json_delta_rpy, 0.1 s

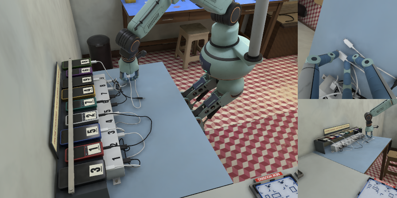R 533 183 30, -2 -33 -94, 2 94 -33, 17, tips 0 -32 146, 7 4 146, -8 4 146. Base. Camera 655 1061 672, -18 -73 -66, -97 25 0

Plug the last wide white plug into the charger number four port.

{"arm": {"position": {"x": -0.1, "y": 0.4, "z": 0.8}, "rotation": {"roll": -4.1, "pitch": 0.2, "yaw": 0.0}, "grip": 0.01}}
